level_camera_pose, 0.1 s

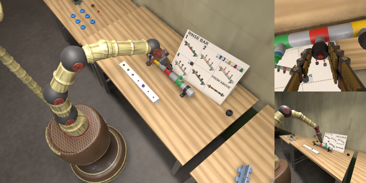R 122 1082 785, 38 90 20, -47 0 88, 36. Base. Camera 1208, -6 87 49, 100 7 0
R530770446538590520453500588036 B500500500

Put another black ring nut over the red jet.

R530771446538590520453500588024
